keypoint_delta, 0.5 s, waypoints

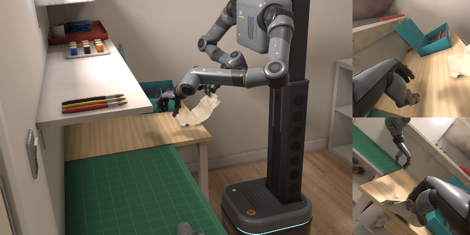R 133 654 1903, -31 94 -10, -88 -33 -34, 0, tips 16 40 123, 24 54 125, 6 53 125, -13 48 121. L -68 662 1703, -18 97 19, 69 26 -68, 40, tips 17 -18 123, 26 -75 125, 6 -75 125, -15 -76 121. Base. Camera 1581, -2 38 93, 100 6 0

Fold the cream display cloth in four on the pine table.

R486512501513503506511505506t504525488i499484493m500492496r500500500 L500499500501501499501501500t500500501i500500500m500499500r500500500 B500500499
